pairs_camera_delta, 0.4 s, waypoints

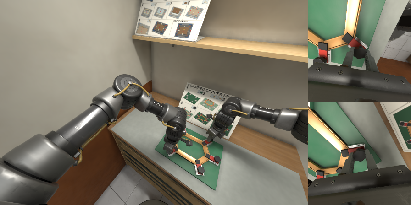R 372 238 680, 0 76 65, 87 -32 37, 30. L 98 285 624, 0 76 65, -56 54 -63, 30. Base. Camera 691, 0 -76 -65

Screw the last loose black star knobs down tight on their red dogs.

R: position x=-1 y=+0 z=+0 rotation rx=+0.0 ry=+29.0 rz=+24.9 grip=+11 | L: position x=+0 y=+0 z=+0 rotation rx=-0.1 ry=+29.0 rz=+24.8 grip=+11 | base forward=+0 left=+0 turn_left=+0.0
